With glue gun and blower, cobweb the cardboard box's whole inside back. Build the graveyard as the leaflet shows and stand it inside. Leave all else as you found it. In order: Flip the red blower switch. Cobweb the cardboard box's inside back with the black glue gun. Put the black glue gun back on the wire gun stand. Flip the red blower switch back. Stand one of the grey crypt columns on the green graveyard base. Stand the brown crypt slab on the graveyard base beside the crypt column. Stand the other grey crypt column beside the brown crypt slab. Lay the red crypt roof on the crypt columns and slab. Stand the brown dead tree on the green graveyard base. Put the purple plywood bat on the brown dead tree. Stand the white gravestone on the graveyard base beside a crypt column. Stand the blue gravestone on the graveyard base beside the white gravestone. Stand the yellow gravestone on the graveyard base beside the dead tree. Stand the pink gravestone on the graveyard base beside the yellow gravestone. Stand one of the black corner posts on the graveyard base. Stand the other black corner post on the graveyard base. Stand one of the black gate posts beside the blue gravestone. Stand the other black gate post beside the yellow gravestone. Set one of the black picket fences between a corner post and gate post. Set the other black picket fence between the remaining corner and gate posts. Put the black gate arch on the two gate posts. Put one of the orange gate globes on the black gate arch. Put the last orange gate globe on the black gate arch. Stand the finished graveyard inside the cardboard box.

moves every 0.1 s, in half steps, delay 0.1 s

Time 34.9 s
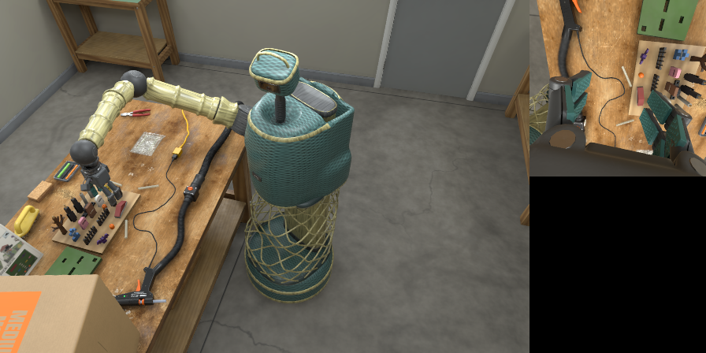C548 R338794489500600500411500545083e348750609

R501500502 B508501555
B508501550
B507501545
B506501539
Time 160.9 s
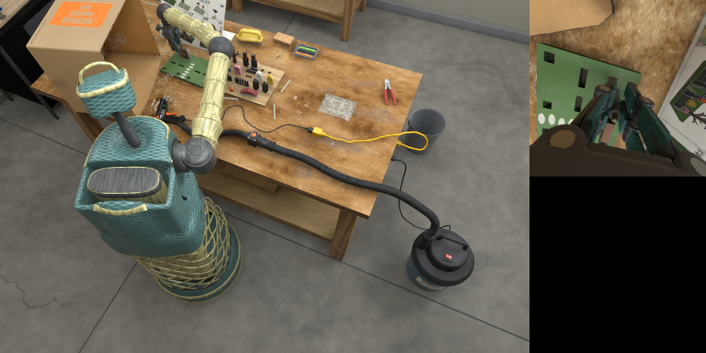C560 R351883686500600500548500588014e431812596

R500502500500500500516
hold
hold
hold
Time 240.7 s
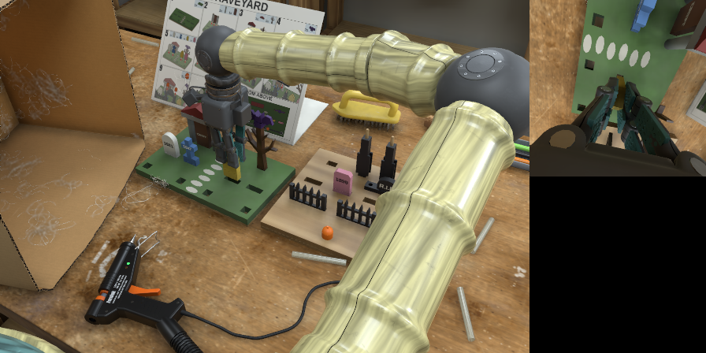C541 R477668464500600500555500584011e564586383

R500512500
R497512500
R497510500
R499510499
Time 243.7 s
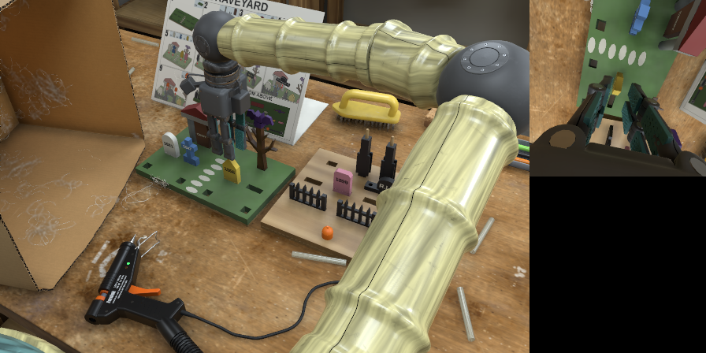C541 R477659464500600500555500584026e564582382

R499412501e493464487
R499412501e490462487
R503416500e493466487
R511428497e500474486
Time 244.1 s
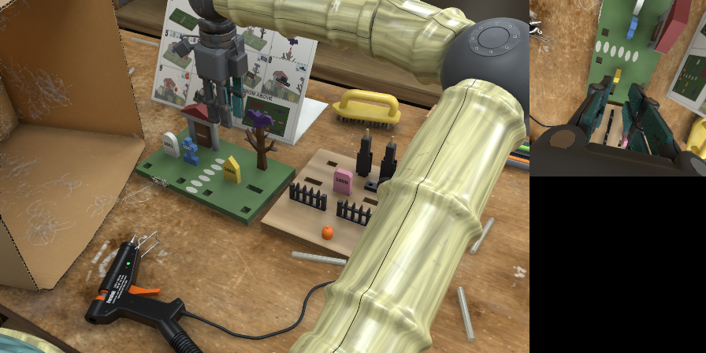C541 R477640464500600500555500584026e562574379

R527452495e514484483
R548484490499498499500e529498478
R568514487e545510471
R582536484500498500500e559526465
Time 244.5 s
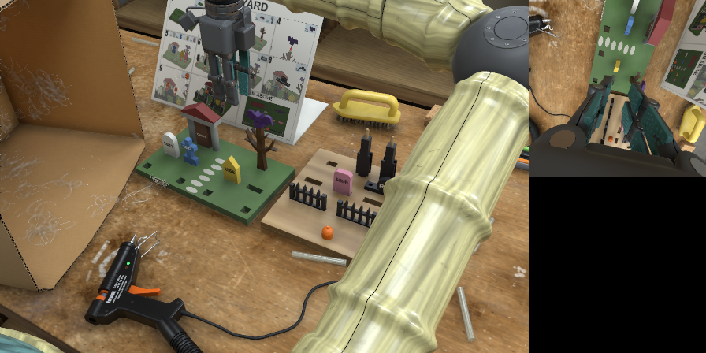C541 R485630462500600500554500584026e568571373

R592548482500496500503e566534460
R594552482e564534459
R592552482500498500500e560534458
R592552482e557536458
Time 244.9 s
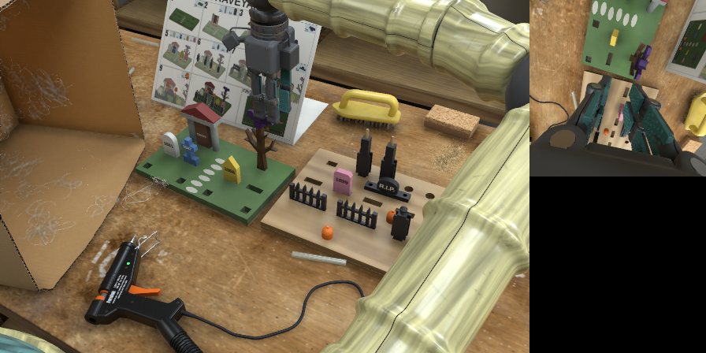C541 R505640459500600500552500585029e582578364

R592552482500498497500e554536458
R592552482500496497500
R582552484500496500500
R565552487
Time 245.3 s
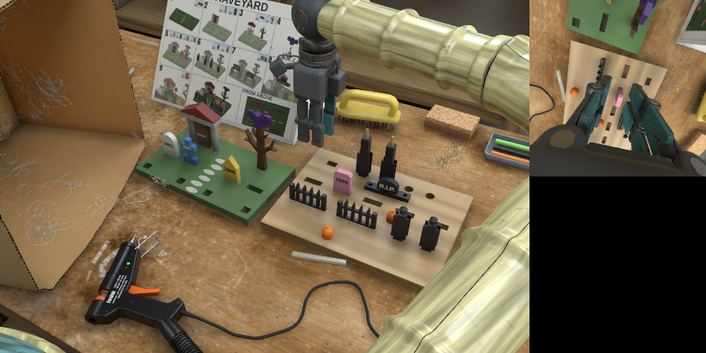C541 R525651455501600500550500586029e593586355

R545550491e525530480
R527546495e514526491
R511536497e507518498
R501524499
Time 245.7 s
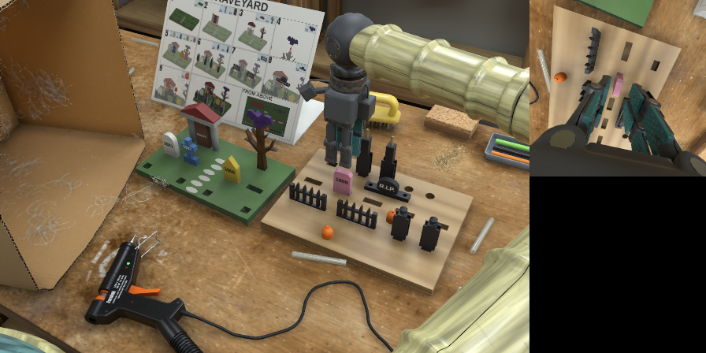C541 R533661454500600500550500587029e596590352

R499512499
hold
hold
R497500500
R497500500
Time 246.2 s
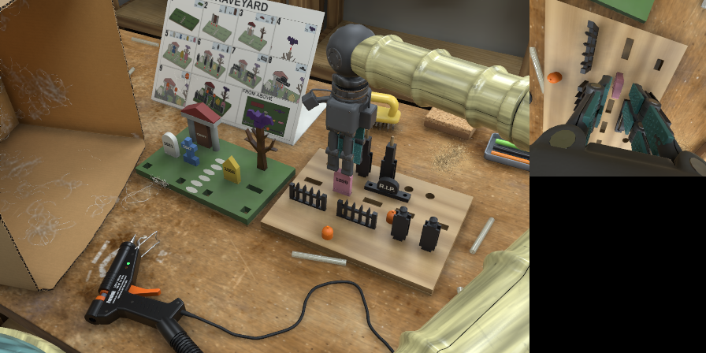C541 R534664454500600500550500586029e597591352

hold
hold
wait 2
R499508499500498500500
R499518499
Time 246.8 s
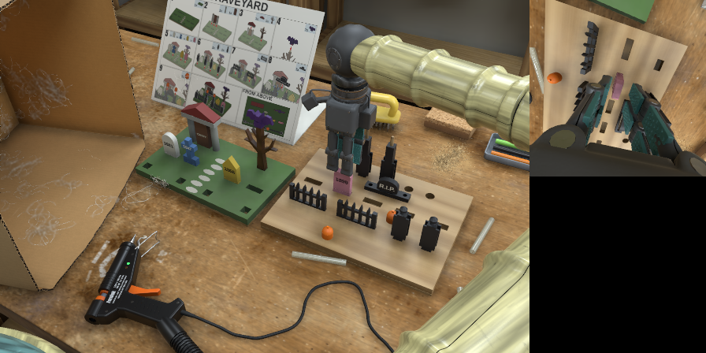C541 R534665454500600500550500586029e597591352

R500532500
R500538500
R500534500
R500524500
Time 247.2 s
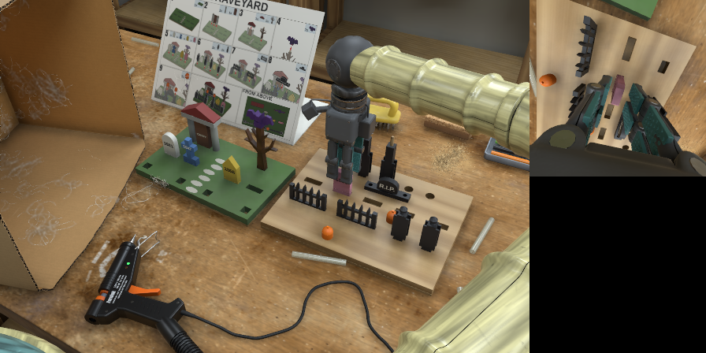C541 R534671454500600500549500587029e597593353

R499514499e501510501
Re503510500
hold
R499496501500500500477
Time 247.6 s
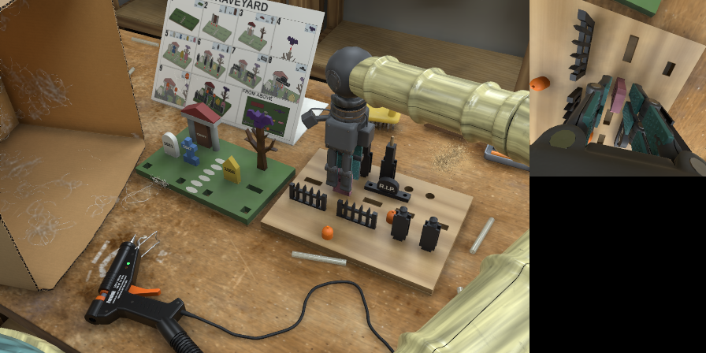C541 R534675454500600500549500587029e597595354

hold
hold
hold
hold
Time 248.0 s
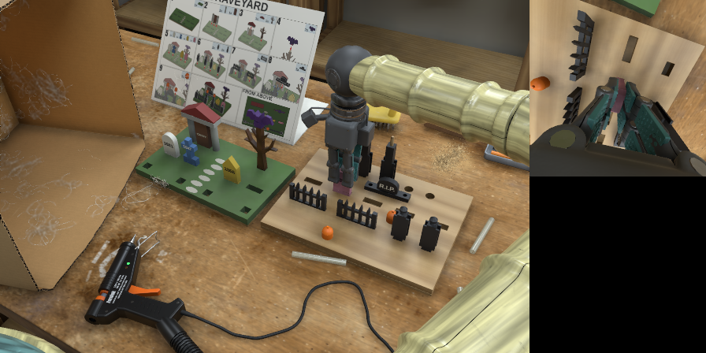C541 R534674454500600500549500587011e597595354

hold
R499490499
R499480499
R499462499
R496448502
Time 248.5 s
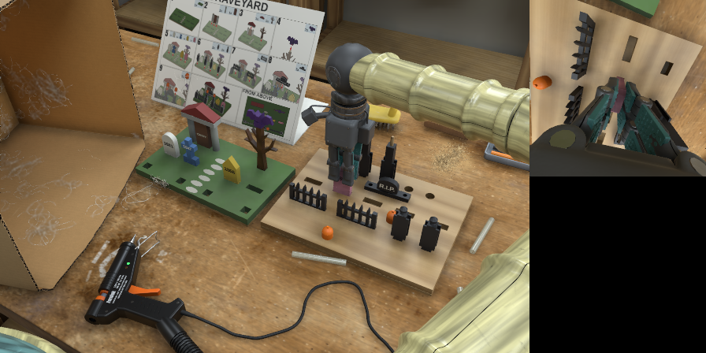C541 R534672454500600500549500587011e597594353

R484440502e492480503
R468440502e487478507
R445452503500502500500e478478520
R424464505500504500500
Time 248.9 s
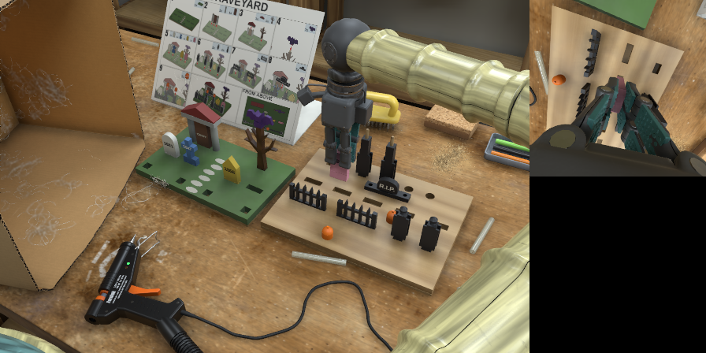C541 R529659454500600500550500587011e594588355

R410474505
R400480506500504500500e453476546
R397482507500504500500e450482549
R401486505500504500500e450482546
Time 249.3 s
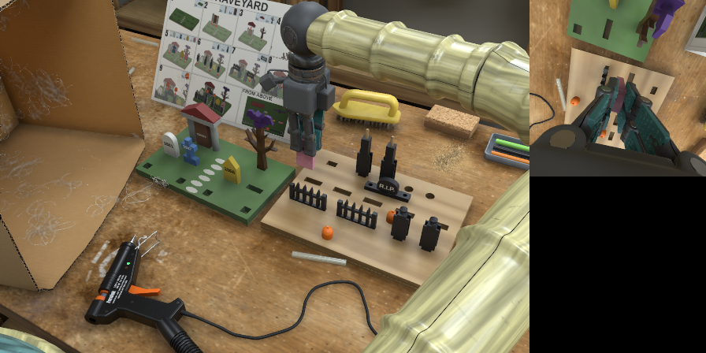C541 R509654455501600500552500585011e584583364

R412490505e453482541
R425500503500502500500e458490535
R448516503
R468532502500502503500
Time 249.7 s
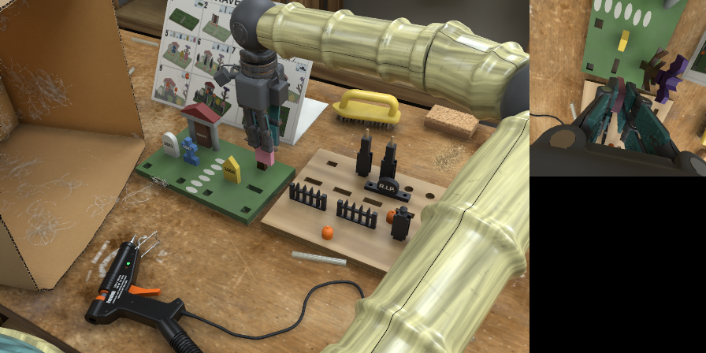C541 R492653456501600500554499584011e575581372

R484542502
R496550499500500500500
R500548500e503522508
R500540500e504522507
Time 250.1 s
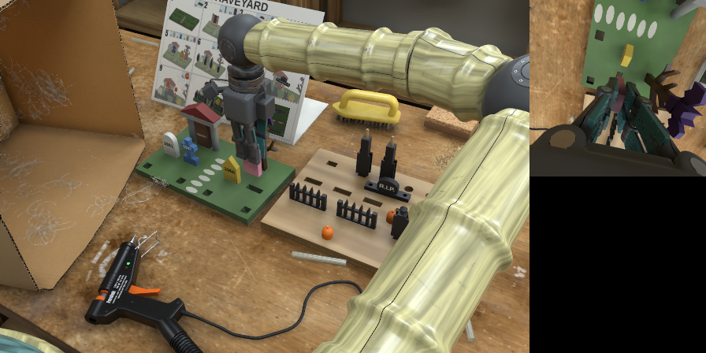C541 R489663456500600500554500584011e574584375

R500526500e503512503
R499516499e501508501
R499506499
hold
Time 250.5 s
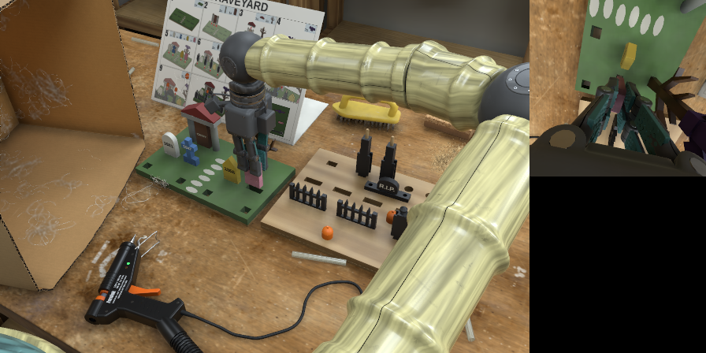C541 R489668456500600500554500584011e574586375

hold
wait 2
R500502500
R500506500
R500510500
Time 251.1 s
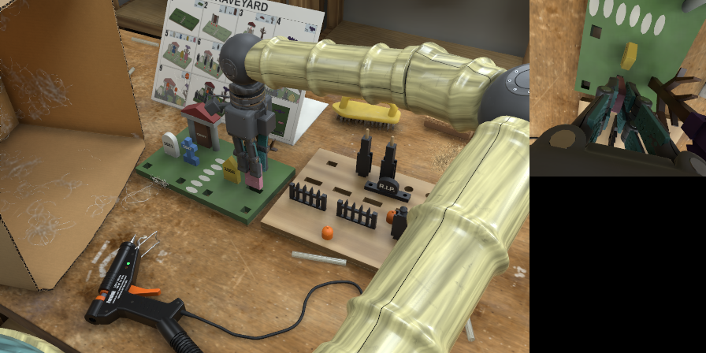C541 R489669456500600500554500584011e574587375

R500512500
R499512499
R499512499
R500510500
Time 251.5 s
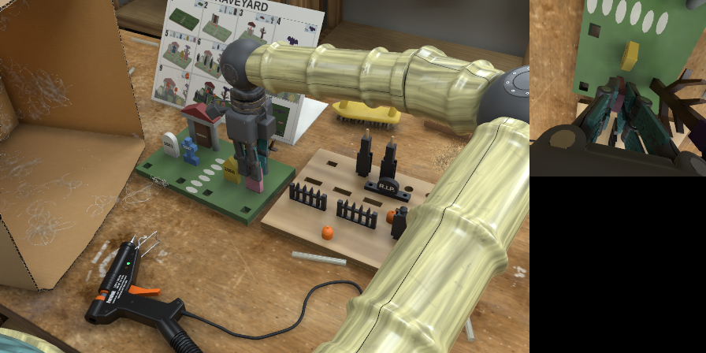C541 R489671456500600500554500584011e574587376

R500510500
R499512499
R499512499
R500510500
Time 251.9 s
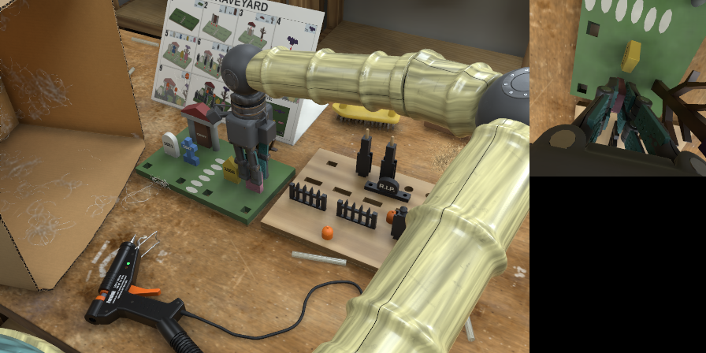C541 R489674456500600500554500584011e574588376

hold
hold
R500502500500502500500
hold
hold
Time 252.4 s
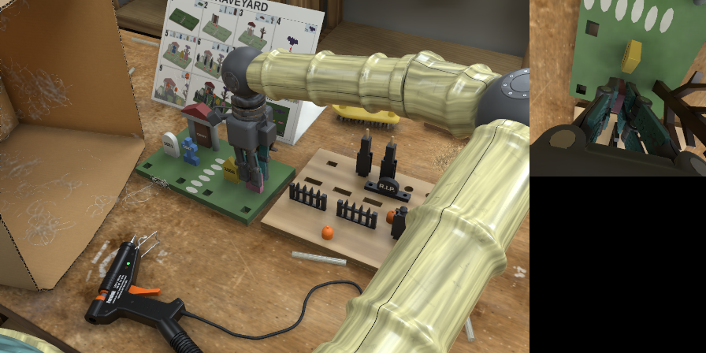C541 R489674456500600500555500584011e574588376

R499502501500500500515
hold
hold
R499498499
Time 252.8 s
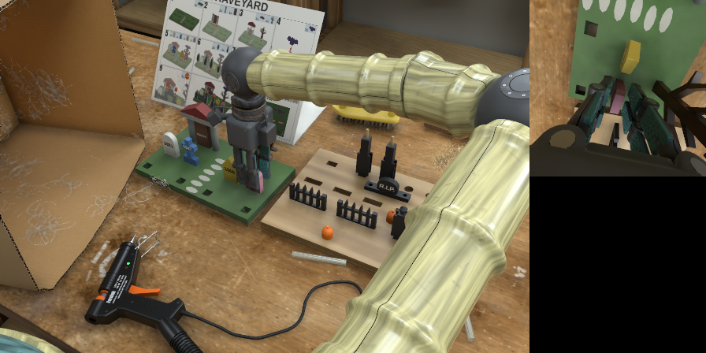C541 R489675456500600500555500583026e574588376

hold
hold
R500496500
R500486500e503500497
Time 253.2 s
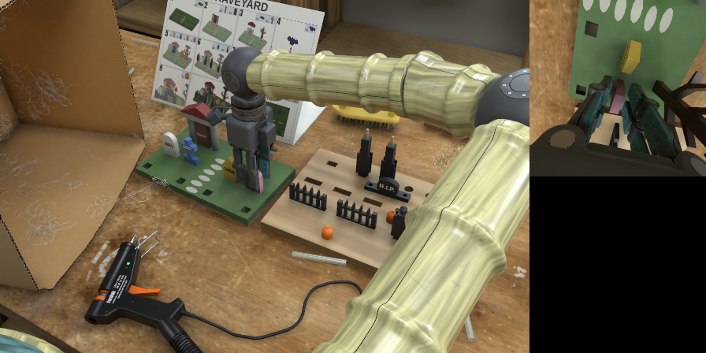C541 R489675456500600500555500583026e574588376

R499470499e506496494
R499452499
R507440496
R520438488500498500500
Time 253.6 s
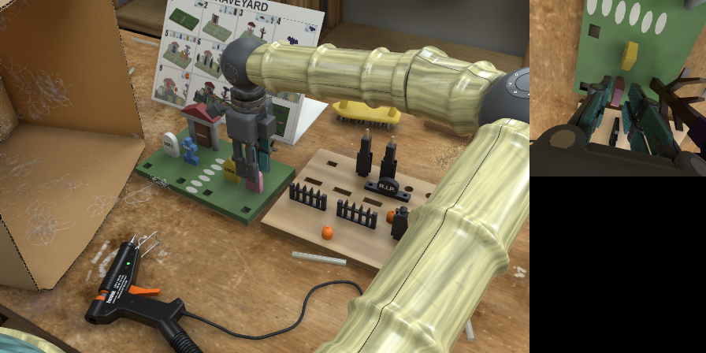C541 R489669456500600500555500583026e575587375

R539446479500498500503e533486462
R564464467500498500503e550496448
R584482459500498500500e564504434
R594490451500496500500e569510425
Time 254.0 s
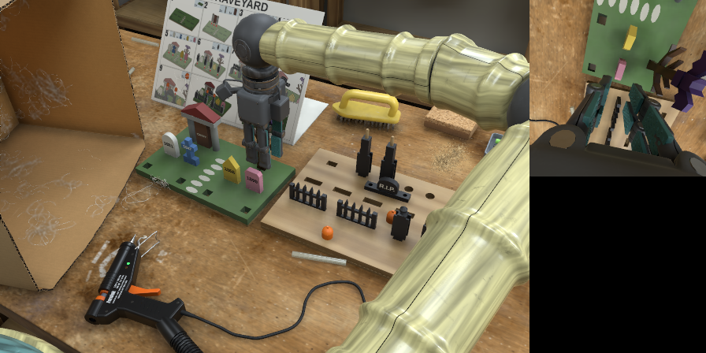C541 R498658452500600501554500584029e582583367

R599492448e570516421
R599496448499496499500e566520419
R599496448499496499504e562524418
R599496448e556526418
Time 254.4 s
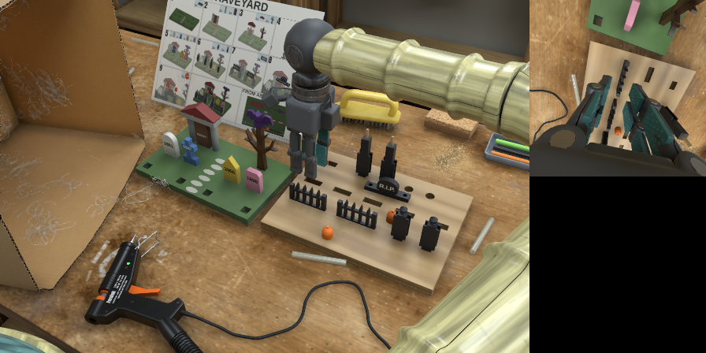C541 R521656440500600501551499586032e600588345

R597496451499498499500e552524417
R589496453499496499500e545524421
R578496459e538528431
R570496465
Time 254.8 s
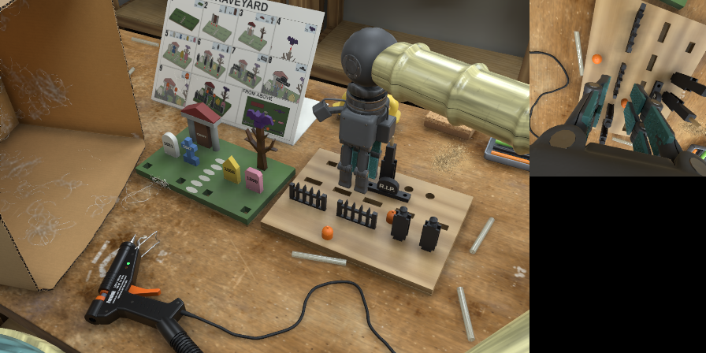C541 R540655431500600501550499587033e608592332

R560498469
R549500475
R538504481
R524510487
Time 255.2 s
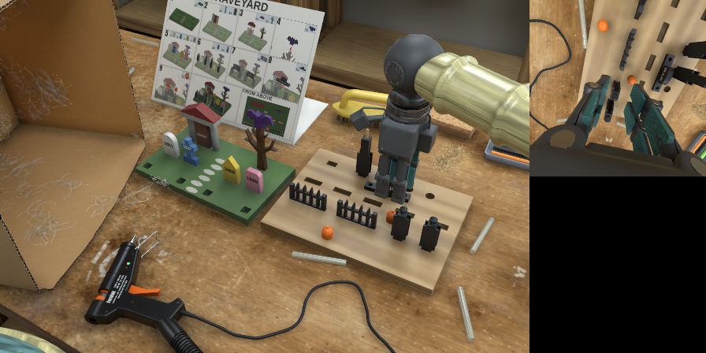C541 R554655423500600500549500587033e615597318

R513514493
R506514497
R500510500
hold
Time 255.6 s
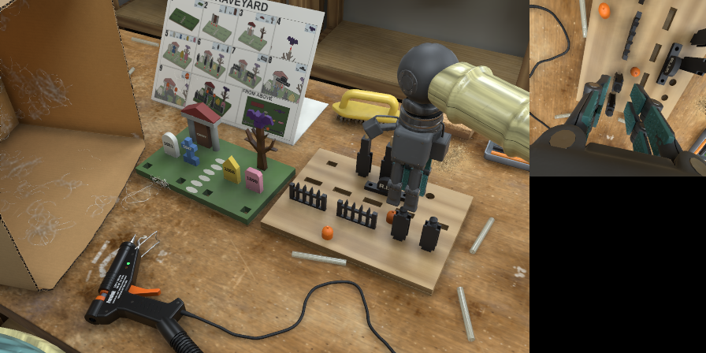C541 R557658422500600500549500587033e616599317

hold
R500500500
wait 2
R499504499
R497510500
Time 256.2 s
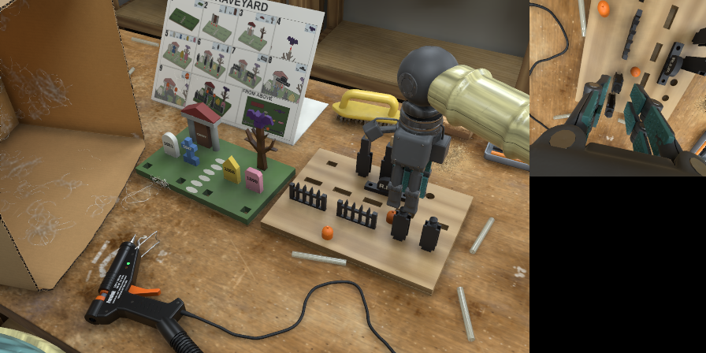C541 R557659422500600500549500587033e616599317

R497520500
R499530499
R499538499
R497540500
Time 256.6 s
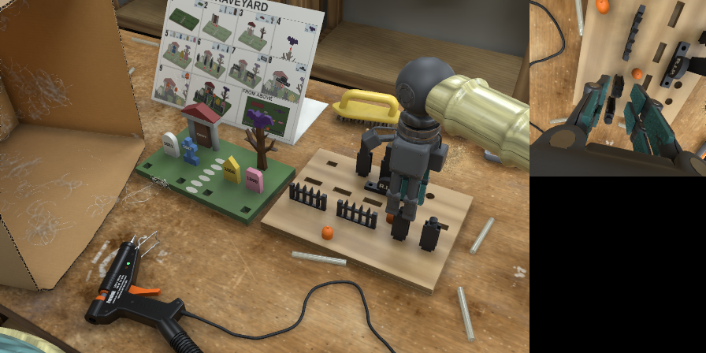C541 R557665422500600500550500587033e616600317

R497538500e502516504
R499534499
R499526499
R499514499
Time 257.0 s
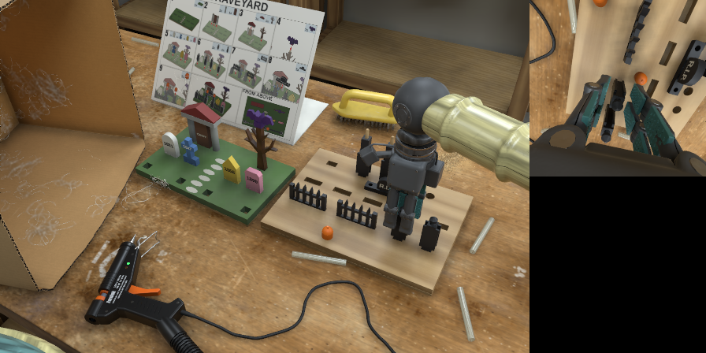C541 R557672422500600500549500587033e616603318

R499506499
hold
hold
R499500501500500500475
hold
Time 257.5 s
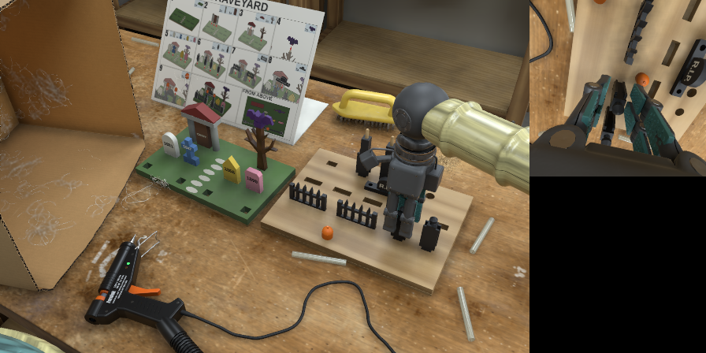C541 R557673422500600500549500587033e616603318

hold
R499498499
hold
hold
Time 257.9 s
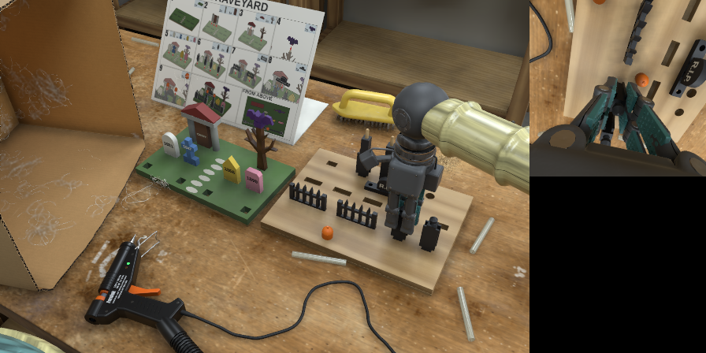C541 R557673422500600500549500587015e616603318

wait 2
R497490500
R497476500
R499456499
R499438499
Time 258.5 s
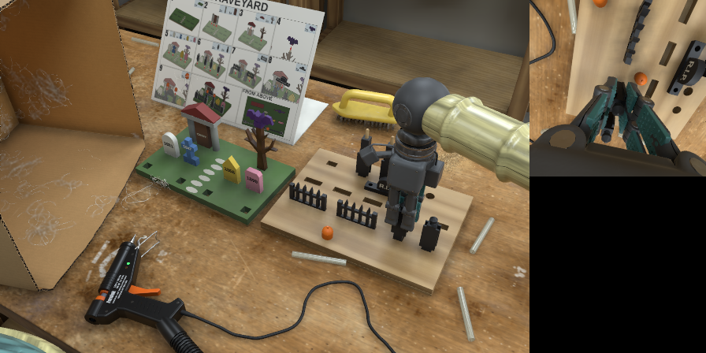C541 R557670422500600500549500587015e616602318

R496426502
R490422504e496484504
R473434510e491480519
R455452521500502500500
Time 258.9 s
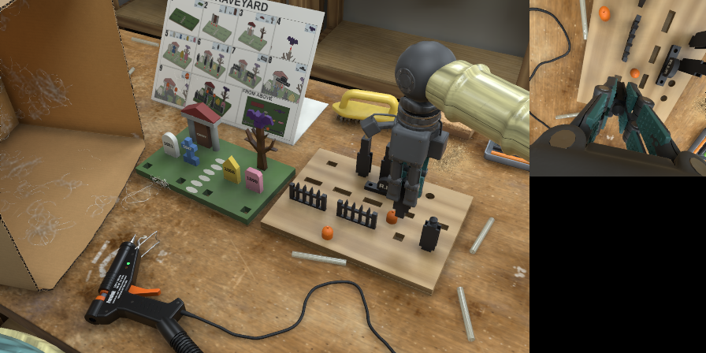C541 R555653423500600500549500587015e615597318

R431472531
R412488537
R402498542e458466579
R398500546500502500500e454472583
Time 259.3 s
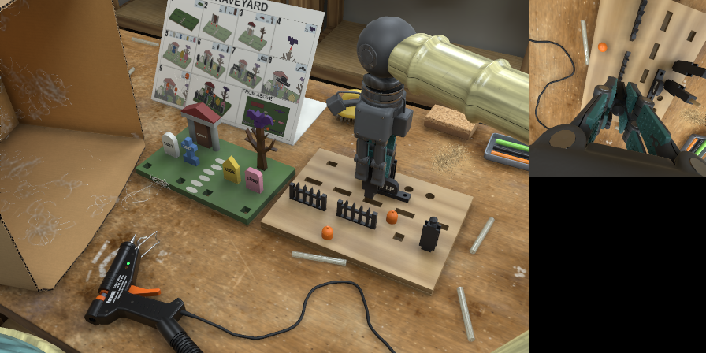C541 R540650429500600500550500586015e610591328

R398500546e449472582
R396500545501502501500e445472580
R398500543e444476576
R398502543501502501500e438478576
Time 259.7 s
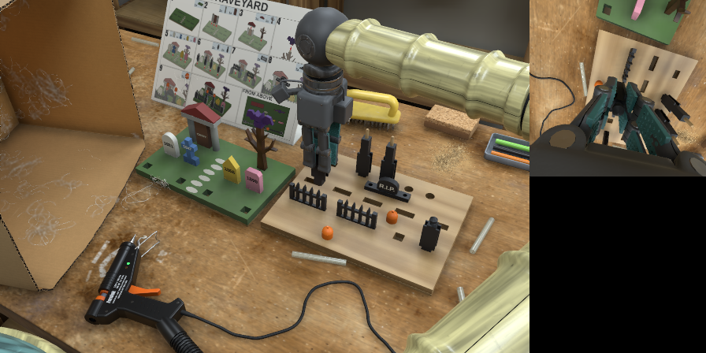C541 R518650439501600500551500586015e598584346

R398502543e434480575
R396500545e431484575
R398500546501502501500e428486572
R399502545e425488570
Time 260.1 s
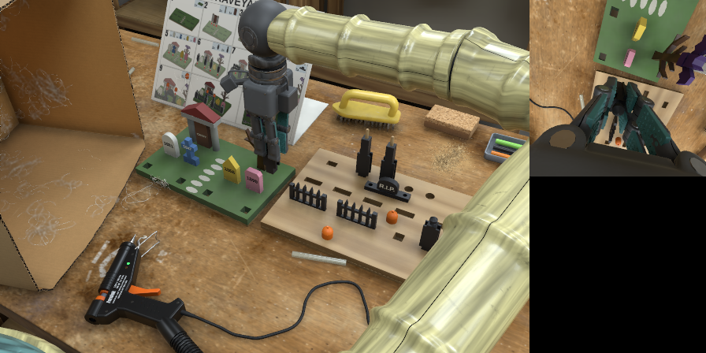C541 R493650450500600500553500585015e579579367

R401500543e424492565
R398500543e419494564
R396502545501502501500e415496563
R399502545e412494557
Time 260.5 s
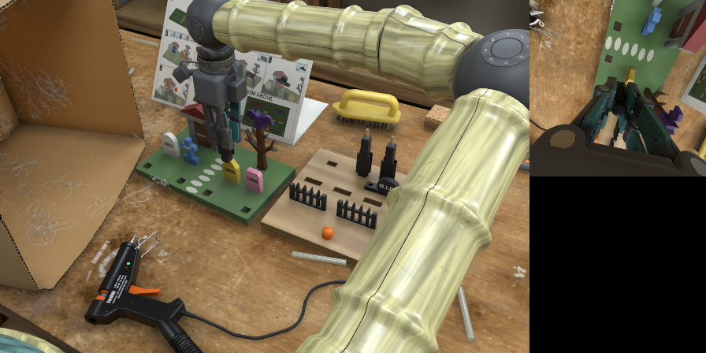C541 R474651458500600500553500585015e566578378

R401500543500502500500e412500554
R402500542e412506551
R406502540503502500500e413504544
R413502539e420506537
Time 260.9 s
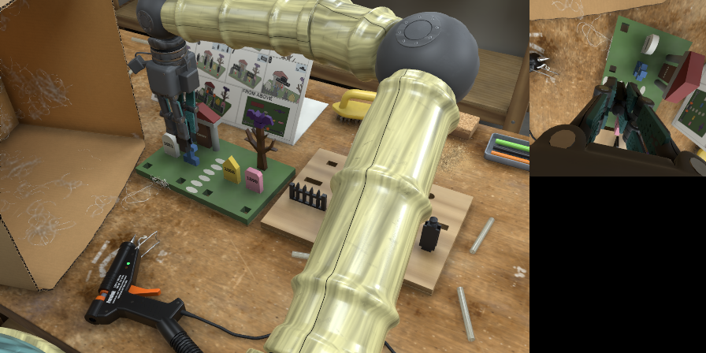C541 R452651467500600499554501584015e546578390

R424500533e429508531
R436500530e437508525
R447502524e447508521
R455504521
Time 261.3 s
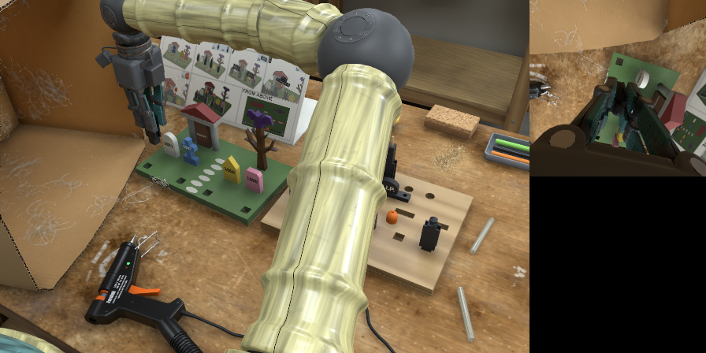C541 R436651474500600500555500584015e530579397

R468514513
R478526509
R490540504
R497548503e499526510
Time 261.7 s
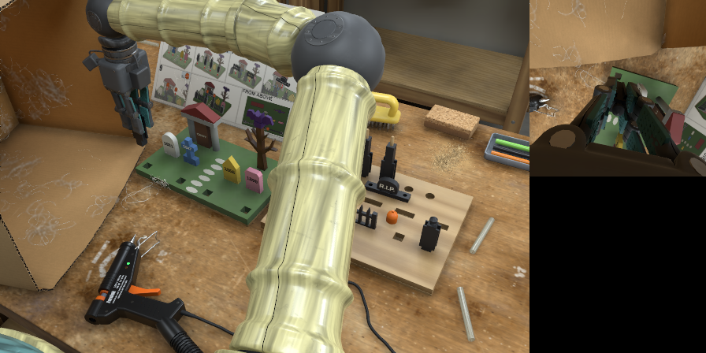C541 R430655477500600500555500584015e522581400

R500548500e503528508
R500544500e502522507
R500530500e502514504
R499518499
